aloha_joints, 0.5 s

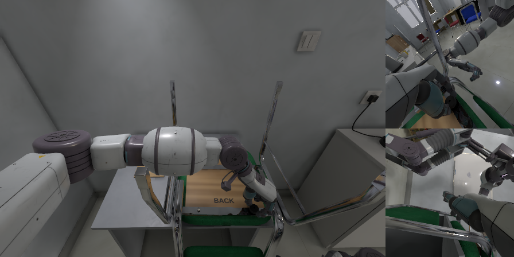R joints 10 22 23 97 111 -100 -154, 441 -319 696, 62 69 -37, -61 72 33, 0, tips 83 118 98, 33 101 130, 7 105 137. L joints 102 18 -93 103 88 -51 -25, 533 -219 839, 0 0 -100, 27 96 0, 0, tips 6 -44 153, 38 -74 154, 9 -55 87. Torso joints 432. Base. Head 0 35. Camera 226 0 1402, 81 0 -58, 0 -100 0
[1.782, 0.308, -1.629, 1.798, 1.538, -0.895, -0.431, 0.00, 0.006, -0.044, 0.153, 0.038, -0.074, 0.154, 0.009, -0.055, 0.087, 0.173, 0.390, 0.393, 1.694, 1.935, -1.750, -2.683, 0.00, 0.083, 0.118, 0.098, 0.033, 0.101, 0.130, 0.007, 0.105, 0.137, 0.432, 0.000, 0.000, 0.000, 0.001, 0.619]

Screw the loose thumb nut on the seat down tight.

[1.781, 0.307, -1.629, 1.796, 1.538, -0.894, -0.433, 0.09, 0.008, -0.035, 0.153, 0.037, -0.081, 0.154, 0.009, -0.055, 0.087, 0.173, 0.390, 0.393, 1.694, 1.935, -1.750, -2.683, 0.00, 0.084, 0.118, 0.099, 0.033, 0.101, 0.130, 0.007, 0.105, 0.137, 0.432, 0.000, 0.000, 0.000, 0.001, 0.619]
